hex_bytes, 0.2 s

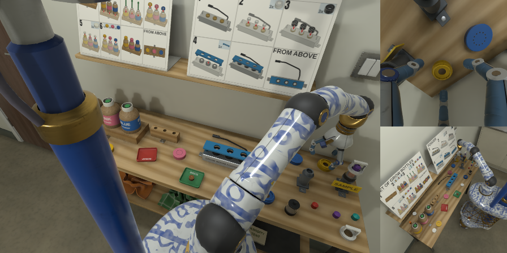R 550 675 586, 0 100 2, 5 -2 100, 82, tips 0 -49 147, 42 24 147, -42 24 147. Base. Camera 747, 0 66 75, 100 0 0

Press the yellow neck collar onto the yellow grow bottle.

70C84A87F82F7F787C6B8800800800800800800800800800800800800
